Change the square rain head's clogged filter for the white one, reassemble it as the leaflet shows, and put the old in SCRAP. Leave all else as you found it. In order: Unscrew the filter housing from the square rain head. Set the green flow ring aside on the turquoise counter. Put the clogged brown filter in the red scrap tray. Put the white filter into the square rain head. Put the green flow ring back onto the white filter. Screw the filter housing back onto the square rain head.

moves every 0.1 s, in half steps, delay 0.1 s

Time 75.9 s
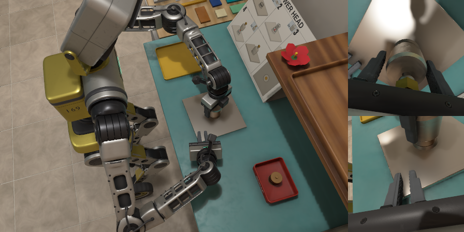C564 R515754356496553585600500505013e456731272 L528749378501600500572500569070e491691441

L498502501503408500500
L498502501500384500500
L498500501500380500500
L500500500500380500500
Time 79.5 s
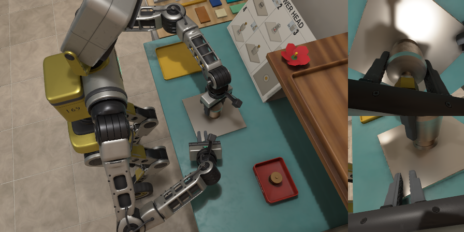C564 R515754356496553585600500505013e456732272 L527749379499600500414500449059e491691441

L499504496498622501500
L499504496498622501500
L499504496500622503500
L498504494501622502500
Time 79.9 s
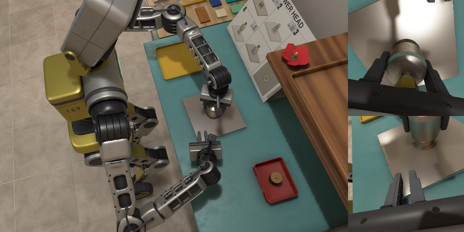C564 R515754356496553585600500505013e456732272 L528749379500600500406500535059e491691441

L496504495501622502500
L496504495501622502500
L496504495501622502500
L496504498501622502500
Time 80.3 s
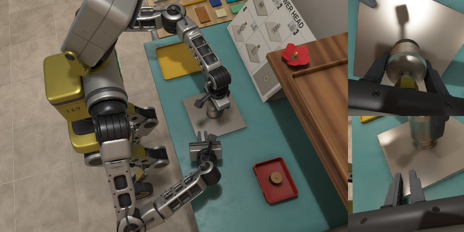C564 R515754356496553585600500505013e456732272 L528749378501600501469500595059e491691440

L496504498501622502500
L496504498501622502500
L496504498503616500500
L496504501503576500500
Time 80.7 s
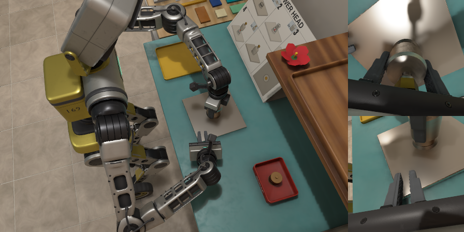C564 R515754356496553585600500505013e456732272 L528749378501600500554500584059e491691440

L496504501503530500500
hold
L496504501503502500500
hold
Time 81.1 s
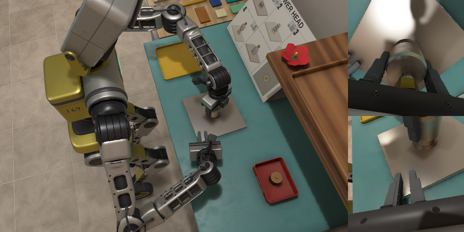C564 R515754356496553585600500505013e456732272 L528749378501600500572500570059e491691440

L500500500500500500500
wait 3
L500500500500500500511
hold
hold
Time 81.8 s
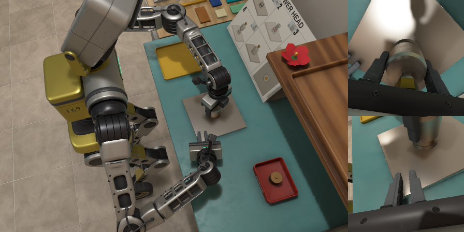C564 R515754356496553585600500505013e456732272 L528749378501600500572500569070e491691440

hold
L500500500500498500500
L500502500503464500500
L498502501503418500500
L497502500500388500500
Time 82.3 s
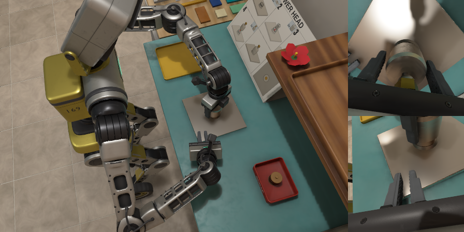C564 R515754356496553585600500505013e456732272 L528749378501600500565499576070e491691440

L498502501500380500500
L500502500500380500500
L500500500500380500500
L500500500500378500500
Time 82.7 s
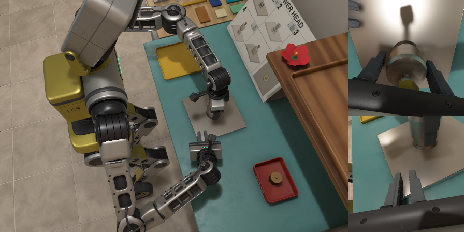C564 R515754356496553585600500505013e456732272 L527749378500600501485499599070e491691440

L500500500500378500500
L500500500500380500500
L502500499500380500500
L502500499499380498500
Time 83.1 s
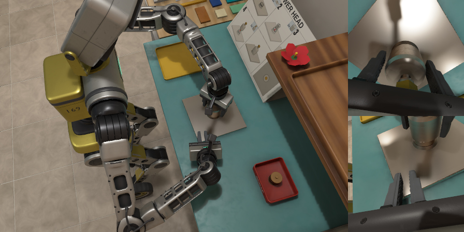C564 R515754356496553585600500505013e456732272 L527749378499600501413499550070e491690440

L500500500499380498500
L501500502500380500500
L500500500500380500500
L500500497500380500500
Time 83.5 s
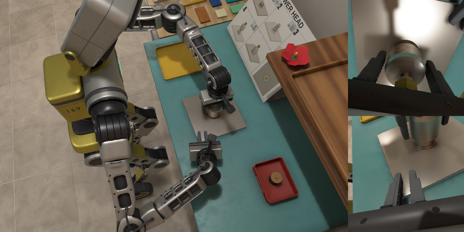C564 R515754356496553585600500505013e456732272 L527749378499600500407499464070e491690441

L500500500500378500500
L500502500500378500500
L500502500500380500500
L502500499500380500500
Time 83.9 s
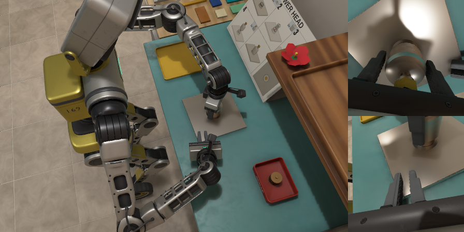C564 R515754356496553585600500505013e456732272 L527749378500600499470499405070e491690441

L502500499500380500500
L500500500498380501500
L500500500498380501460
L500500500500414500460
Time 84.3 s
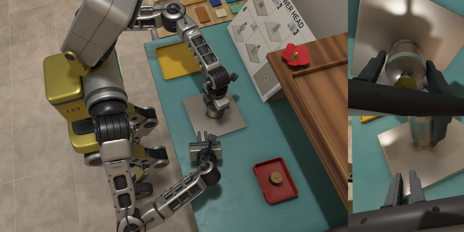C564 R515754356496553585600500505013e456732272 L527749378501600499555499416070e491689441

L500500500501462502490
L500500500500492500490
L500500500500502500490
L500502500500536500500
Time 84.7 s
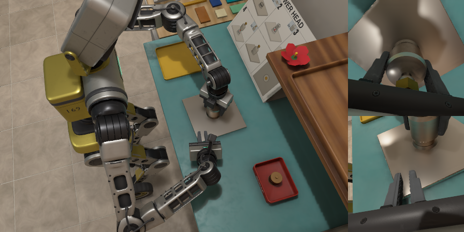C564 R515754356496553585600500505013e456732272 L527749378500600499583499444059e491689441

L500502500500584500500
L500502500500614500500
L500502500500620500500
L500502500500620500500
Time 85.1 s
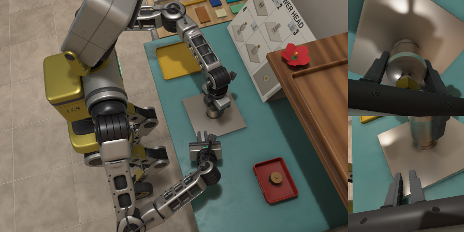C564 R515754356496553585600500505013e456732272 L527749378500600499544499410059e491689441

L502502499500620500500
L500502497500622500500
L500502497500622500500
L500502497498620501500
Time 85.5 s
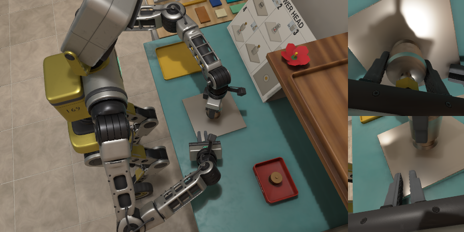C564 R515754356496553585600500505013e456732272 L527749378500600500458499409059e491690441

L500502497498620501500
L500502497500622500500
L500502497500622500500
L499502496500620500500
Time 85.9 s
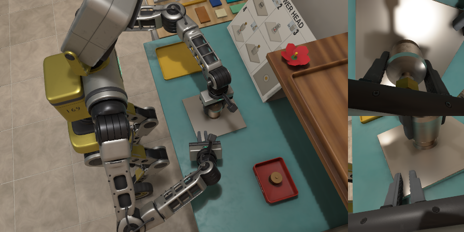C564 R515754356496553585600500505013e456732272 L527749379499600500403500476059e491690441

L499502496501620502500
L497502497501622502500
L497502497501622502500
L497502497501622502500
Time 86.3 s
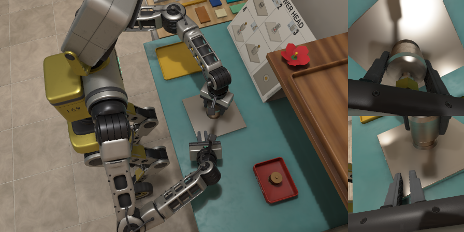C564 R515754356496553585600500505013e456732272 L527749378500600501420500560059e491690440

L497502497501622502500
L497502497501622502500
L496502498501620502500
L496502498501620502500
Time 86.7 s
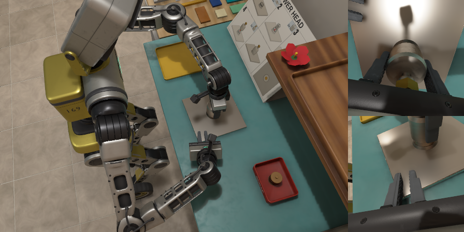C564 R515754356496553585600500505013e456732272 L528749378500600500497500600059e491690440

L497502500501620502500
L497502500502588499500
L499502498502540499500
hold
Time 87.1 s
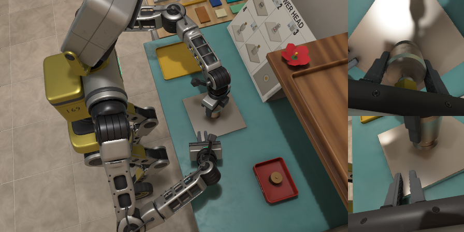C564 R515754356496553585600500505013e456732272 L527750378501600500568500574059e491690441

hold
L499502498503504500524
hold
hold
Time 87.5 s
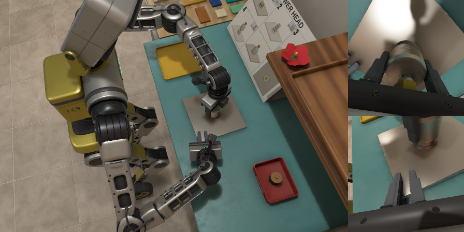C564 R515754356496553585600500505013e456732272 L527750378500600500571500570069e491691441

hold
R500500500498500501520 L501492502
R500480497 L501466502
R501460492497500500535 L500440500
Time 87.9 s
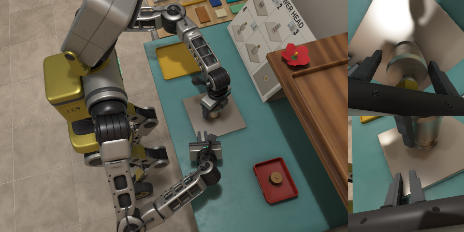C564 R515754356496553585600500505017e456732272 L527749378500600501572499569083e491690440

R504452476 L500420500
R508460462497498500508 L498412504496500495500
R508468457496498501500 L490416516487498487500
R506472461494498500500 L481428534478498477500
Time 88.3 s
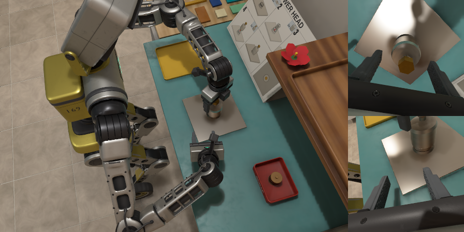C564 R516746351495555584600500505060e457727269 L527734378502600500572499569083e491682441

R506478466 L473450549468496472500
R505484475497498500500 L467468554464496473500
R503492487 L469482544463494474500
L473486530462494477500
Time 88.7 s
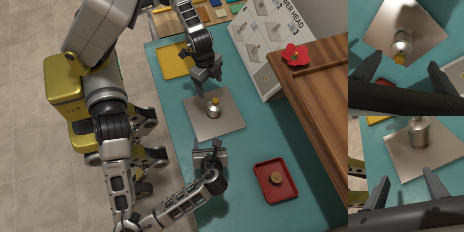C564 R517741343495557582600500507060e457724267 L522722388521595479570500571083e486679466

L479488515461494481500
L483490511457494483500
L482488513456494485500
L479484518456494488500
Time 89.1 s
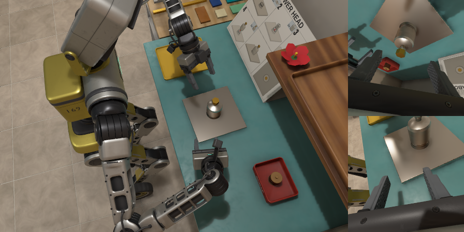C564 R517740343494557582600500507060e457724267 L517719392537581454567511573083e476688485

L475482521457496489500
L480486520464496491500
L489492512479498497500
hold
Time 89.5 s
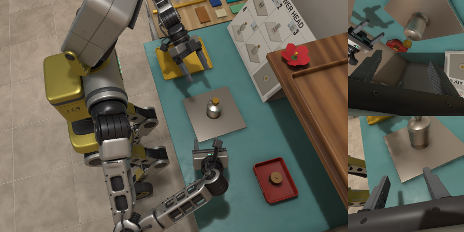C564 R517740343494557582600500507060e457724267 L512715396545560434566527570083e462698498

R502500499
hold
hold
hold
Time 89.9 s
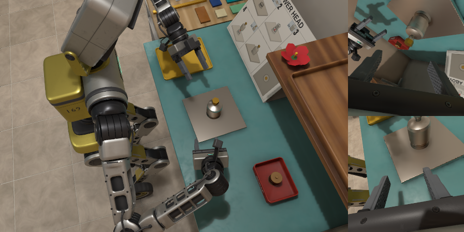C564 R517740343494557582600500507060e457724267 L512715397545558432566529569083e460699499

hold
hold
hold
hold
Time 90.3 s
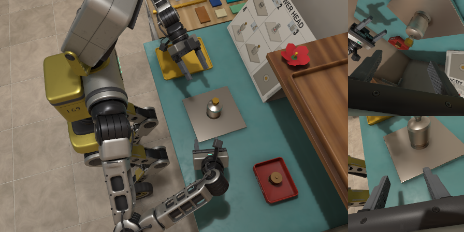C564 R517740343494557582600500507060e457724267 L512715397545558432566529569083e460699499

hold
hold
hold
hold
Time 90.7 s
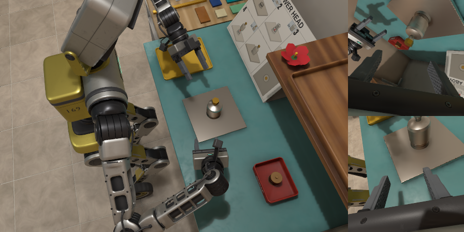C564 R517740343494557582600500507060e457724267 L512715397545558432566529569083e460699499

done
